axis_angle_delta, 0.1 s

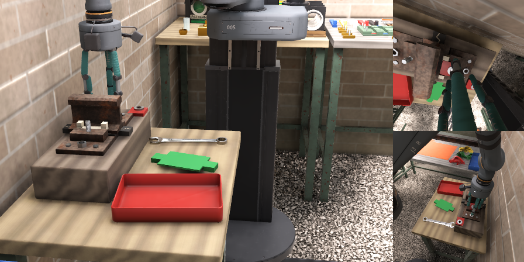R 463 -317 141, 0 0 -100, -50 -87 0, 62. Base. Camera 1583 81 521, -92 -14 -37, -14 99 -1

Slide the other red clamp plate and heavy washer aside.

position: 0.5 0.0 -0.9
base: 0.0 0.0 0.0
